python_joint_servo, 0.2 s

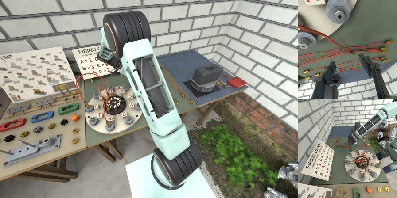R joints -9 39 3 87 -46 66 -62, 599 -66 98, 8 -63 -77, 99 13 -1, 75. Torso joints 308. Base. Camera -8 106 591, 60 -25 -76, -38 -92 0
arm.servo_j([-0.165, 0.682, 0.051, 1.514, -0.801, 1.160, -1.087])
arm.gripper.move(0.075)
torso.move(0.308)
base.move(0.000, 0.000, 0.000)

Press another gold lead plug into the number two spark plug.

arm.servo_j([-0.212, 0.755, -0.002, 1.507, -0.899, 1.143, -1.006])
arm.gripper.move(0.089)
